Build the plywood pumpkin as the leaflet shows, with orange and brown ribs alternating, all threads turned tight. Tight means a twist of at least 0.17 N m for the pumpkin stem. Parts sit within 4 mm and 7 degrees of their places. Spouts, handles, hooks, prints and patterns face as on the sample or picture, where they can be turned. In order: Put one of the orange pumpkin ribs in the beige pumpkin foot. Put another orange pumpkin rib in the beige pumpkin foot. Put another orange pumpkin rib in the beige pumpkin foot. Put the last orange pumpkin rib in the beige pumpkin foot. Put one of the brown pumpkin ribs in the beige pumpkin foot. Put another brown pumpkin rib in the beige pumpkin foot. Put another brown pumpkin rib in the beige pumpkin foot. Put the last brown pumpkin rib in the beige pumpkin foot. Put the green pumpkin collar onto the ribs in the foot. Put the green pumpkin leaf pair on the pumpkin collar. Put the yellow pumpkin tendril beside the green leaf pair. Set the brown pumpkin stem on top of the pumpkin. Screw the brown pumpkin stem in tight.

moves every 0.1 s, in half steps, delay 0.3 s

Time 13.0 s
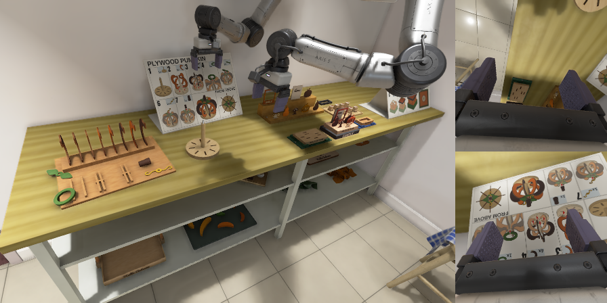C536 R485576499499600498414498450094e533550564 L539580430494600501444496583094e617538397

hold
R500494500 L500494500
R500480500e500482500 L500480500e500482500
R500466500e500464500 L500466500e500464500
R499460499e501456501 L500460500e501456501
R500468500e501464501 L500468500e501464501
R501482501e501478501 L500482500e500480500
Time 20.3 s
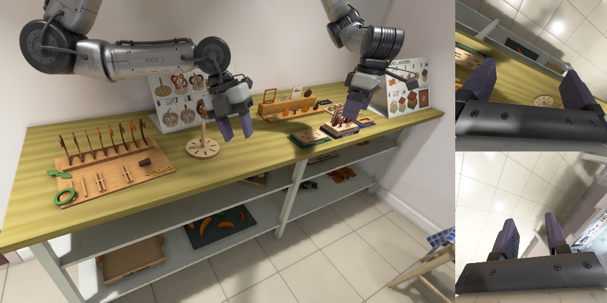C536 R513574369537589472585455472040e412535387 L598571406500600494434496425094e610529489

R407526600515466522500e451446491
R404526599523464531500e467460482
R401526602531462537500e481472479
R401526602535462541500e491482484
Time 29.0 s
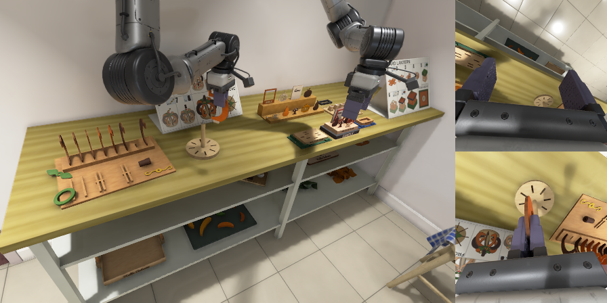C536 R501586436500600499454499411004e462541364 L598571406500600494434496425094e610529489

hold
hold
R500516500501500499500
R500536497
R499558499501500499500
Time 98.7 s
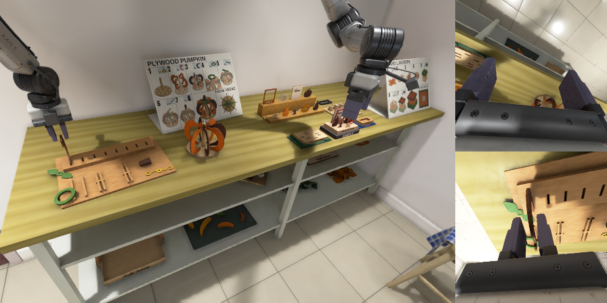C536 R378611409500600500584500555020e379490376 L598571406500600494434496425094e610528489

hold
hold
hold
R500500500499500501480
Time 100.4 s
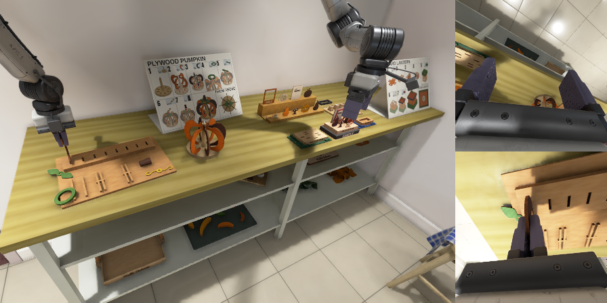C536 R379614410500600500584501554004e379492379 L598571406500600494434496425094e610528489

R581494532518460540500
R592494535527454538500
R607492543537448531500
R619494543543446514500
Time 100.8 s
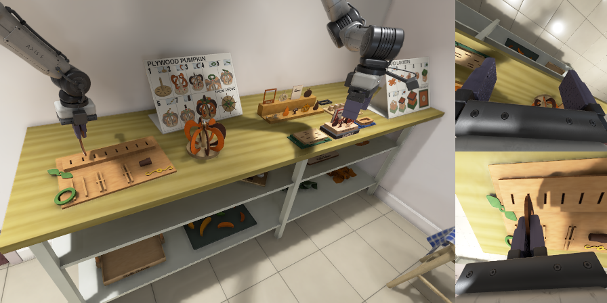C536 R394609414482598502574512567004e384496371 L598571406501600494434496425094e610528489

R626496545546448493500
R629498542538450470500e551552494
R631498539529450449500
R633498535511448441500
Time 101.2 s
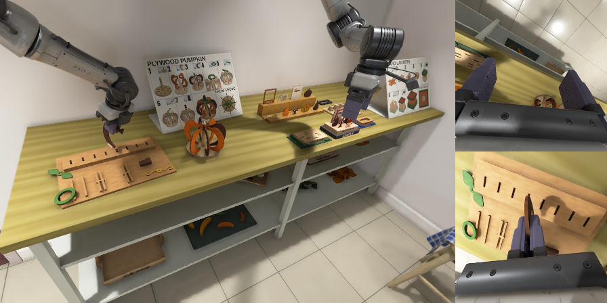C536 R416608423460590513542505591004e394512371 L598571406501600494434496425094e610528489

R632500534487446441500
R629504534475452455500
R619512532473462476500
R595522524481478491500
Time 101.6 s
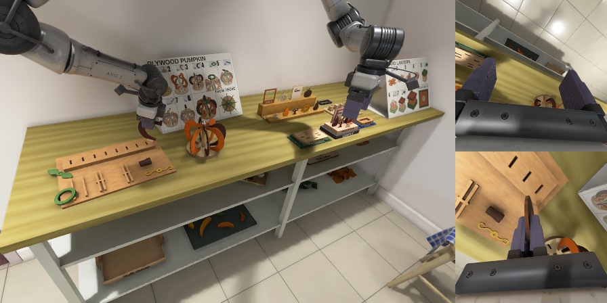C536 R444607431481596520501480598004e404522371 L598571406501600494434496425094e610528489

R566530518492490497500
R532528508497498500500e535524514
R511522503
R501516501
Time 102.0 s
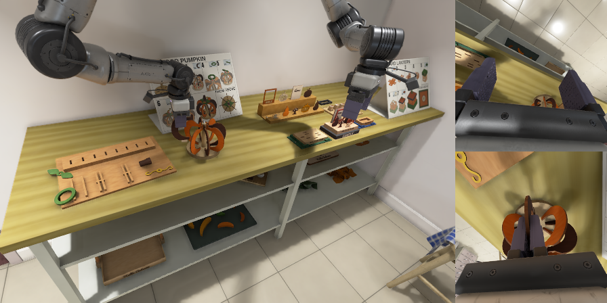C536 R469610438500600501471499596004e416535382 L598571406501600494434496425094e610528489

R497510500
R500506500
hold
R500502500
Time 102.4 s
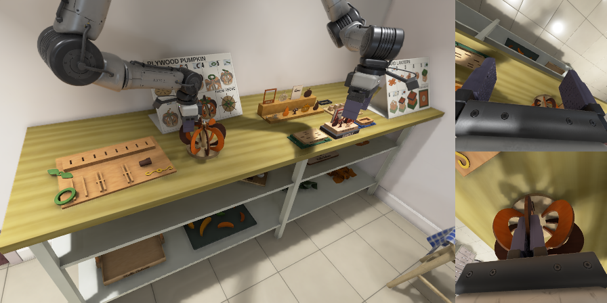C536 R474615439500600500470500595004e421539384 L598571406500600494434496425094e610528489

hold
hold
hold
R503502500
R506504503
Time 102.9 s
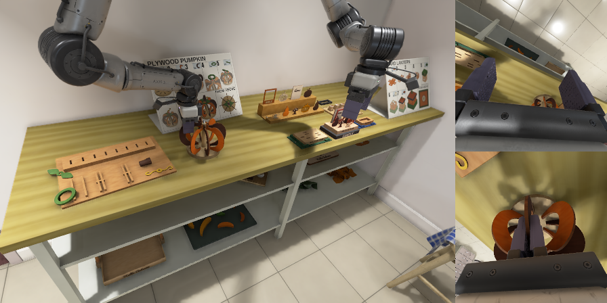C536 R473616439500600500470500595004e421539385 L598571406500600494434496425094e610528489

R506506503
R501508501
R499510499
R499512499
R499512499
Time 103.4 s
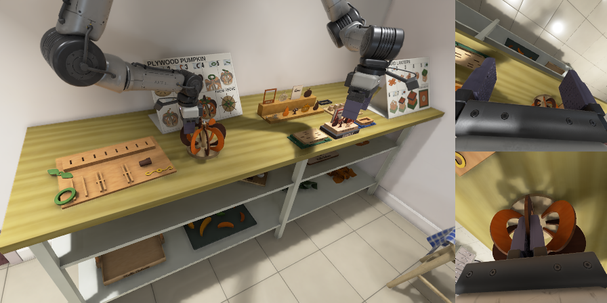C536 R474617439500600500470500595004e422539385 L598571406500600494434496425094e610528489

R500510500
R500510500
R499510499
hold
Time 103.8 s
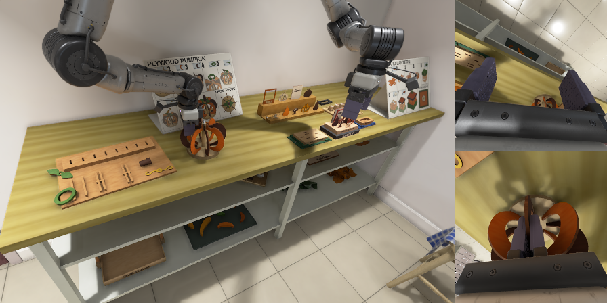C536 R474619439500600500470500595004e422540385 L598571406500600494434496425094e610528489

hold
R500500500500500500500
hold
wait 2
R500500500500500500517
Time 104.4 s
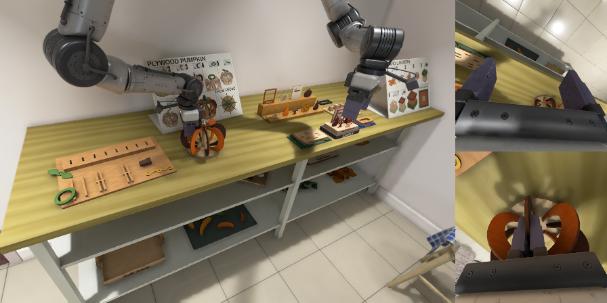C536 R474619439500600500470500595004e422540386 L598571406500600494434496425094e610528489

hold
hold
hold
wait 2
R500492500
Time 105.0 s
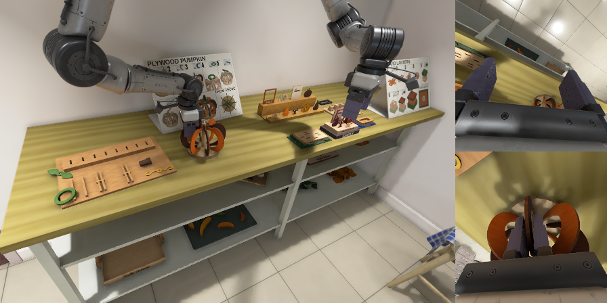C536 R474619439500600500470500595016e422540386 L598571406500600494434496425094e610528489

R500470500
R497446497
R493422495
R483418488504500499500
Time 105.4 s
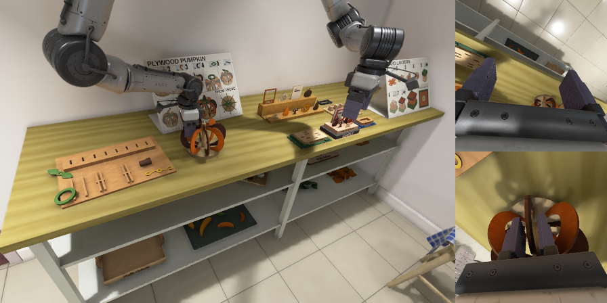C536 R474618439500600500470500595021e422540386 L598571406500600494434496425094e610528489

R463436472514498498500
R438464451521498502500e452436422
R418494434521496511500e457428415
R405514427513494520500e466430425
